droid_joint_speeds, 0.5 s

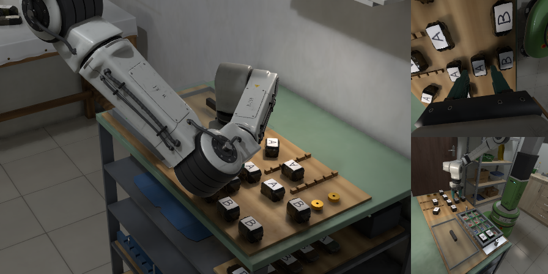R joints 63 51 -99 107 -130 94 133, 695 23 73, 0 0 -100, -100 -4 0, 49. Torso joints 494. Base. Camera 73 -993 871, 41 75 -52, 88 -47 1

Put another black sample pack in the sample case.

[0.01, -0.01, -0.02, -0.01, -0.01, -0.02, -0.01, 0.48, 0.000, 0.000, 0.000, 0.000]
